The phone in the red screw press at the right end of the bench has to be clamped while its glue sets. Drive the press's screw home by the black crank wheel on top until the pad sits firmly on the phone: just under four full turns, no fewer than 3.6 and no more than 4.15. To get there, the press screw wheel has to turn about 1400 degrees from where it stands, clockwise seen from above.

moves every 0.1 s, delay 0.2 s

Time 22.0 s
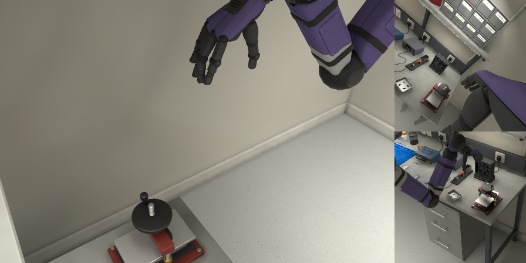C540 R516577389500600500417500444093t515490622i521603619m504605623r487605619l472601598e585592420

hold
R494504498501501499500
R485509495502502498500
R475516492502504497500
R467523490503505497500
R463527488504505497500
R464530487504505496500
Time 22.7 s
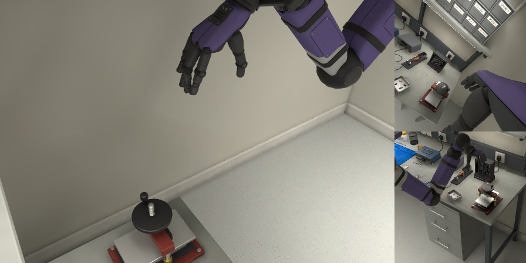C540 R508582387504600503415505448093t515490622i521603619m504605623r487605619l472601598e583590419

R466533486503505496500
R468535486503504497500
R472537486502504497500
R474538486502503497500
R478541486502503496500
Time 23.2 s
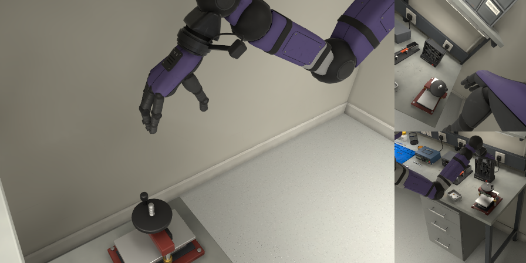C540 R490600380512599509412515456093t515490622i521603619m504605623r487605619l472602598e576585416

R481542485501503496500
R486540486500502497500
R491534488500501497500
R495526492500501497500
R498518493499501498500
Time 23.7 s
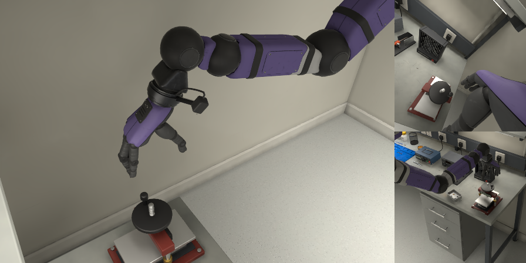C540 R481622372521597511411524460093t515490622i521603619m504605623r487605619l472602598e570579412

R499511497
R500505500
hold
R500500500
hold
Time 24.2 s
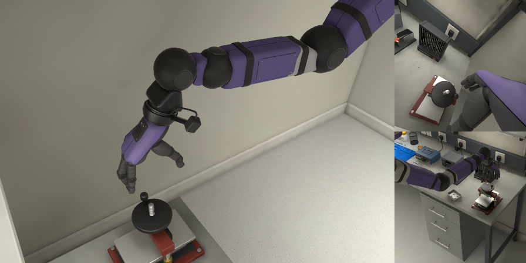C540 R480629370524597510412526461093t515490622i521603619m504605623r487605619l472602598e567576411

Rt507504501i500503499m500501500
Rt534523501i501509496m500510498r500504498
Rt556553489i503523487m500522492r498514493l497504497
Rt550578469i505529479m500531485r497523486l494509493
Rt514585455i504525479m501534477r496528479l491515487
Rt485564462i503514486l492514485
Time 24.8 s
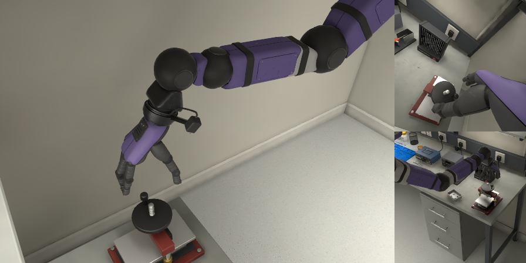C540 R480629370523597510412526461081t563525619i523620611m504621618r486615615l470604597e568576411

Rt481532481i501503497m500508492l495506494
Rt488510495i500497503m500499500r499505494l498502497
Rt494497506i501490509m500477517r500495505l500498502
Rt491489513i502487511m500424521r502450523l502481514
Rt483483516i502478516m501397492r506404506l511439516
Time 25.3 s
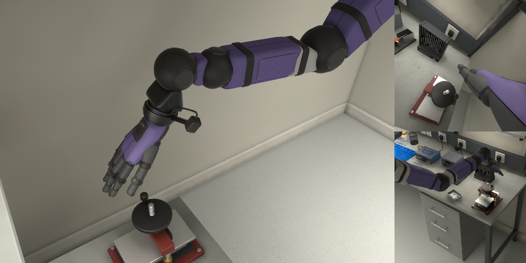C540 R480629370523597510412526461025t560601577i527636597m504646601r483640595l461618584e568576411

Rt477482511m501413461r508404471l517420490
Rt482488507m501456458r502439455l516435468
Rt491495501i500495503r501479469l512471469
Rt497497501i500497501m500497491r502496489
Rm500498493r501499497l502499496
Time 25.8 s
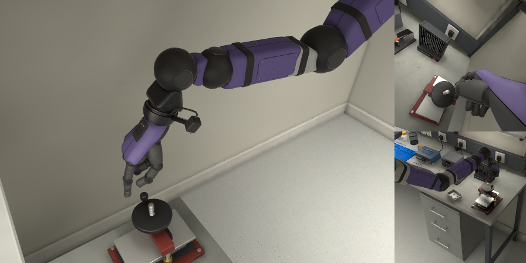C540 R480629370523597510412526461000t534580595i529613615m505531583r490529580l479532577e568576411

R502513502t501499500r500499497l501499497
R505534506t501499500r500499497l502500497
R506539510m500500499r500499497l501500497
R503527511r500499497
R502512513l501500498
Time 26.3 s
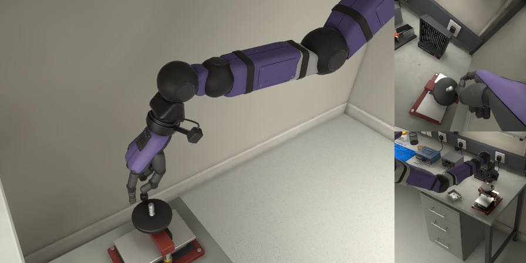C540 R481638372524597510412526461000t533578595i529610616m505529574r492526572l481529568e569578412

R506505518r500500498l501500498
R511501519
R515500515
R521501509r500500499
R522501503
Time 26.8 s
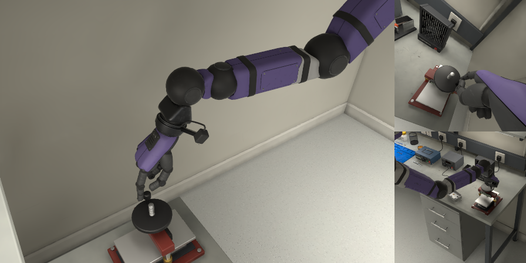C540 R485643380523597510411525461000t533578595i529612614m505529574r492526569l481529565e573583417

R522501497
R521500490i500496502
R518500484
R514500481i501495502
R508500478i501496502
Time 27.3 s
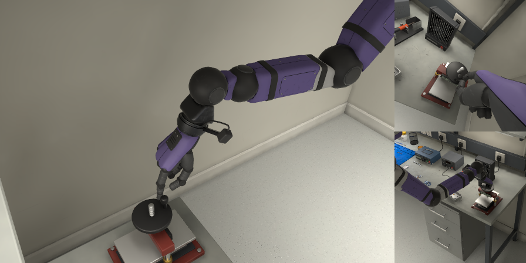C540 R496643379523597510411525461000t533578595i528612615m505529574r492526568l481528565e583591420

R503501476i502497502
R496500476
R490499479i503502499
R485498483500500500500
R481498488
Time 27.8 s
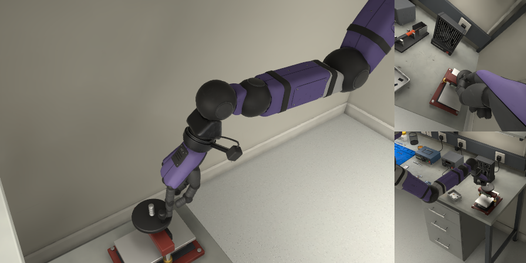C540 R498643367524597510412526461000t533578595i529605619m505529574r492526568l481528565e584589413

R478499494i501506497
R477499500i500506497
R478499507
R480500513i498504498
R484500518
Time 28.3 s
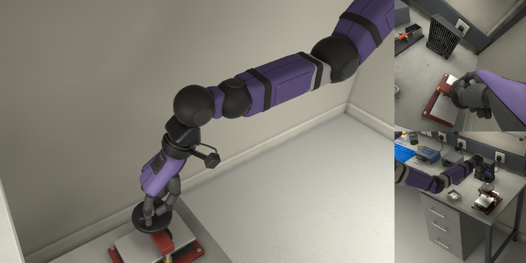C540 R487643363524596511412526461000t533578595i531608616m505529574r492526568l481528565e574581408

R488500521i497503499
R494500523i497501500
R500500524i497501500
R507501522
R513501519
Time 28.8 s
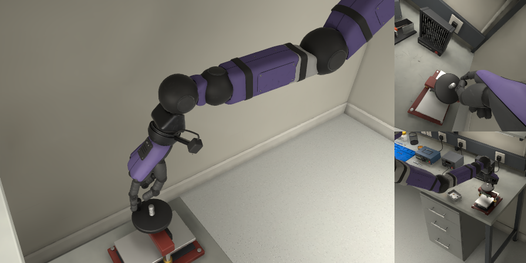C540 R481643374524597510412526461000t533578595i530613614m505529574r492526568l481528565e569578413

R517501515i498497501
R520501510i499496502
R522500503
R522500497
R521501490i501495502
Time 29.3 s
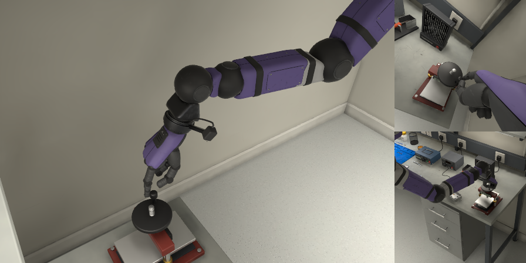C540 R489643382523597510411525461000t533578595i527613614m505529574r492526568l481528565e577586419

R518501485
R514501481i502495502
R509500478
R504500476i503497501
R497500476
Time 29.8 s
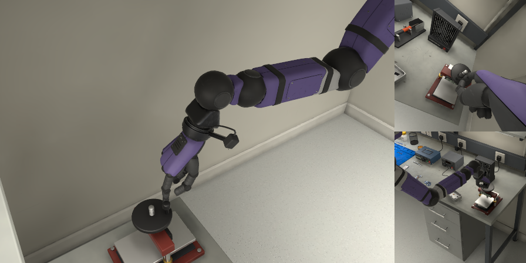C540 R498643375524597510411526462000t533578595i527609616m505529574r492526568l481528565e585591418

R490499479i503501499
R485499482
R482499488i502503499
R479499493i501504499
R477499500
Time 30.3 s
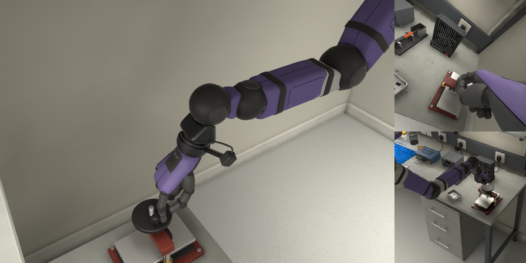C540 R495643364524596510412526461000t533578595i530604617m505529574r492526568l481528565e581586411

R477499506i500506498
R482500513i499507497
R487500518
R493500516i498505498
R496500508i497503499
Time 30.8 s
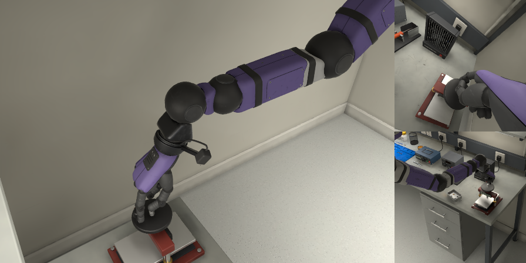C540 R484643366524597510412526461000t533578595i532610615m505529574r492526568l481528565e571578409

R499500502i496501500
Ri496501500
hold
R499500502
R496500510
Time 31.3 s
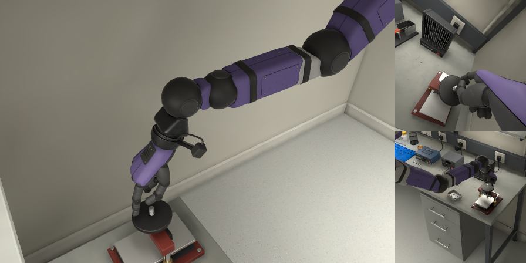C540 R483643369524597510412526461000t533578595i529614614m505529574r492526568l481528565e570578411

R495500519i498500500
R500500523i498499500
R508501522
R514501518i499497501
R518501513i499495502
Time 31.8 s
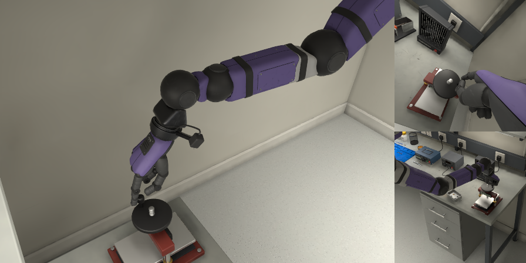C540 R482643377524597510412526461000t533578595i528615613m505529574r492526568l481528565e570580415

R521501506
R522501501i500495502
R522501494i501495502
R520501488
R517500483i502495502
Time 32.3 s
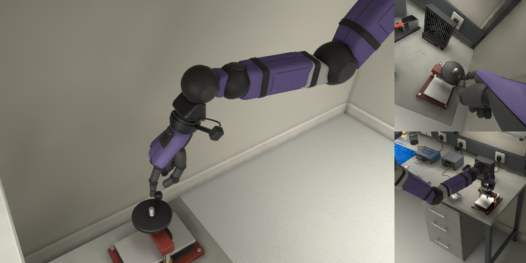C540 R492643381523597510411525461000t533578595i527613614m505529574r492526568l481528565e580589420

R512500480
R507500477i503496502
R501500476i503497501
R494500477
R488499480i502502499
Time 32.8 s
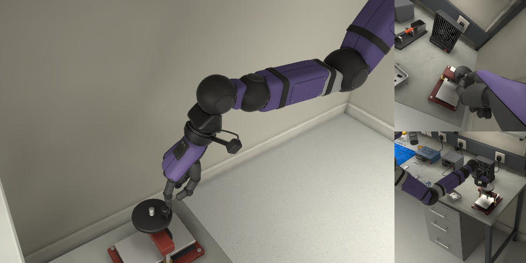C540 R499643371524597510411526461000t533578595i528606617m505529574r492526568l481528565e585591416

R484499485i502504499
R480499489i501505499
R478499496i501506498
R477499502i499504498
R479500509i499504499
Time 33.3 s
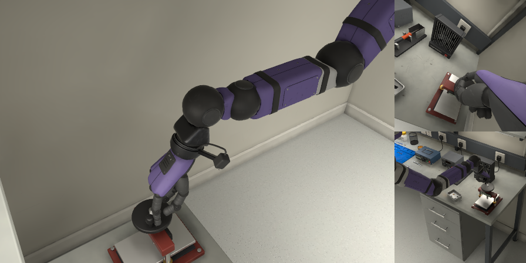C540 R491643363524596511412526461000t533578595i531606617m505529574r492526568l481528565e578584409

R481499514i499505498
R486500519i498505498
R489500522i498506497
R496500524i497503498
R502500523i497501499
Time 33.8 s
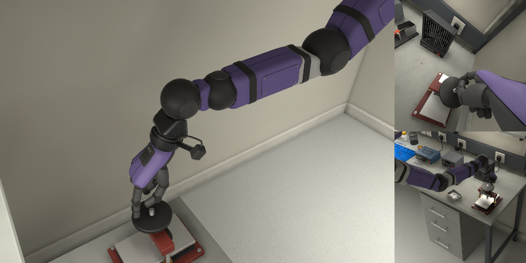C540 R482643369524597510412526461000t533578595i531611615m505529574r492526568l481528565e569577410

R509501521i497498501
R513501518i497499500
R518501514i498499501
R521501508i499498502
R522501501i500496502
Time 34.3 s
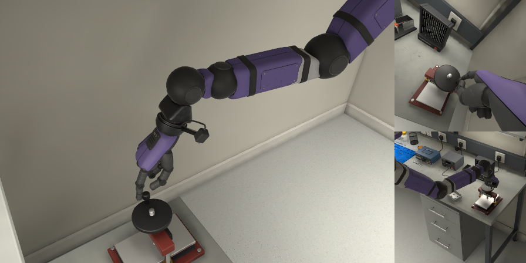C540 R485643380523597510411525461000t533578595i528616612m505529574r492526568l481528565e573583418

R522501495i500492504
R521501488i501491504
R518501483
R513501480i502494502
R507500478
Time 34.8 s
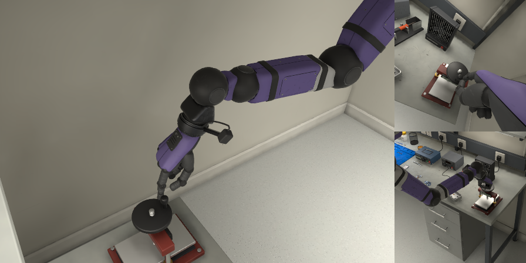C540 R496643378524597510411526461000t533578595i526611615m505529574r492526568l481528565e583591419

R501500476i503498500
R495499477
R489498480i503503499
R485499484
R481500489i502505498
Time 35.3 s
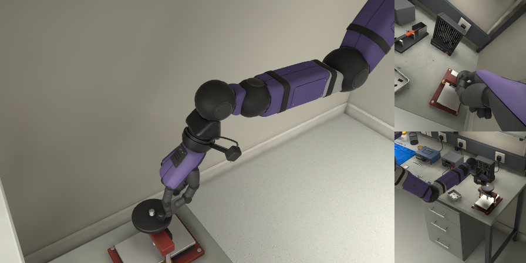C540 R497643367524597510412526461000t533578595i528604617m505529574r492526568l481528565e584589413

R478500495i501506498
R477499503i500506498
R479499509i499505498
R483500513
R487500515i498503499
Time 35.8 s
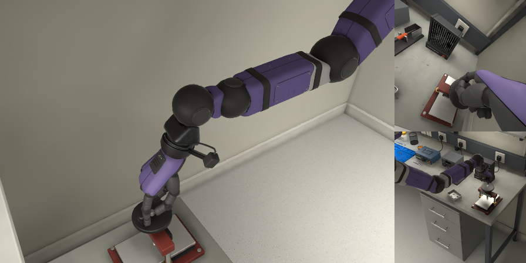C540 R487643364524596510412526461000t533578595i531609616m505529574r492526568l481528565e573580409

R493500515
R497500512i497502499
R499500507i497501500
Ri497500500
Ri497500500
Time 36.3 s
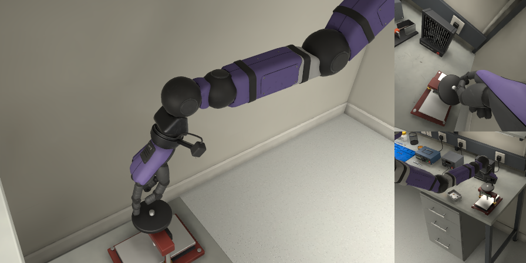C540 R482643370524597510412526461000t533578595i531612615m505529574r492526568l481528565e570578412

Ri497499500
hold
Ri497499501
hold
Ri498498501
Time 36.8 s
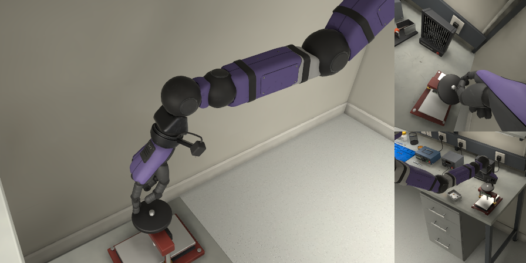C540 R482643371524597510412526461000t533578595i529612615m505529574r492526568l481528565e570578412

Ri499499500
Ri499498501
R500498500
R500491499
R500481497
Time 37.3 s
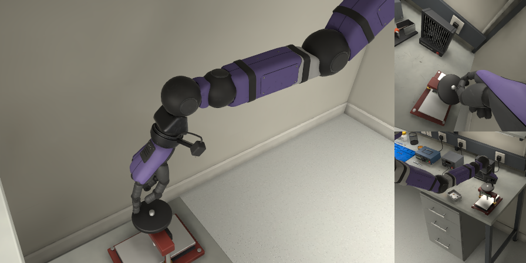C540 R482643371524597510412526461000t533578595i528611615m505529574r492526568l481528565e570579412

R500470496i499500500
R502464498500500502500i501500500
R505465501498500506500
R510471504496500509500
R511476506495501509500
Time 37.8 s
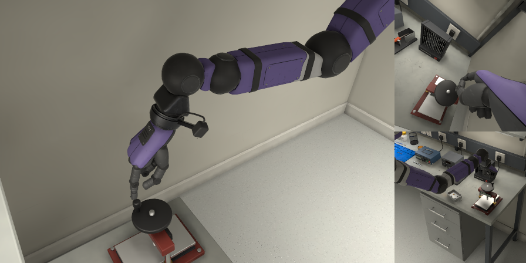C540 R483629370521597510411523461000t533578595i528610616m505529574r492526568l481528565e571579411

R509481505496501508500
R506486503498500505500
R505491501499500503500
hold
R502500501
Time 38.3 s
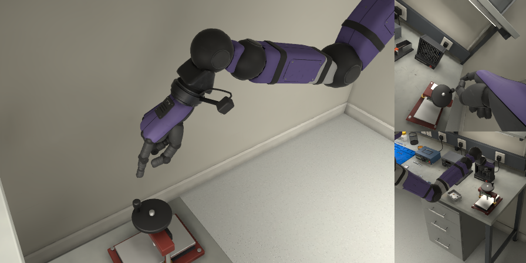C540 R487618371507600503408508461000t533578595i529610616m505529574r492526568l481528565e580588415

hold
hold
hold
Rt499490510i499499500m500502508r499500503
Rt495466524i496497502m500514529r499501518l500501509
Rt490435528i494495503m499545546r496529547l497515530
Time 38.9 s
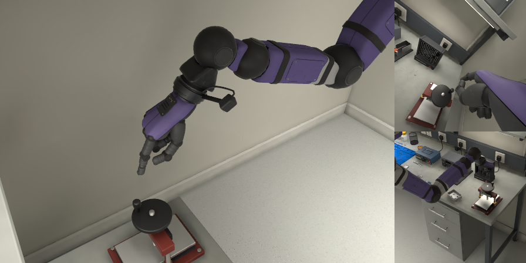C540 R487617372507600503408507461000t533577595i528610616m505529574r492526569l481528565e581588416

Rt487429517i494495502m498565538r495562549l491545539
Rt487448504m499552519r497572528l494563525
Rt491470497m500533503r500545506l495553505
Rm500516499r501520497l497531493
Rm500509499r500509498
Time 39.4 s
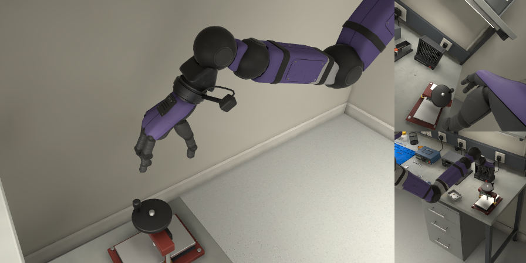C540 R487617372507600503408507461085t518499624i521604619m504593624r487590623l474580606e581588416

Rr500507498l500506497
Rr500505499l500501500
Rl500501500
hold
hold
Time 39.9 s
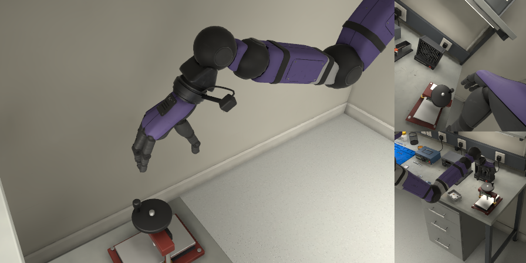C540 R487617372507600503408507461093t515490622i521604619m504605623r488605619l472601599e581588416

hold
hold
hold
hold
hold
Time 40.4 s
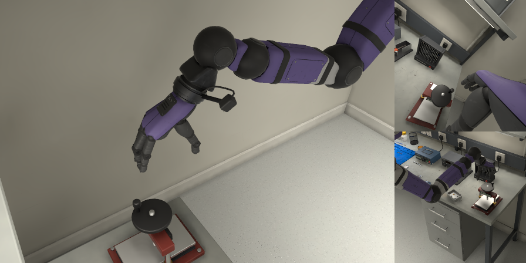C540 R487617372507600503408507461093t515490622i521604619m504605623r488606620l472601599e581588416

hold
hold
hold
hold
hold
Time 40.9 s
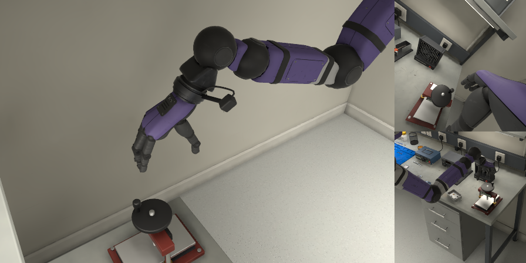C540 R487617372507600503408507461093t515490622i521604619m504605623r488606620l472601599e581588416

done
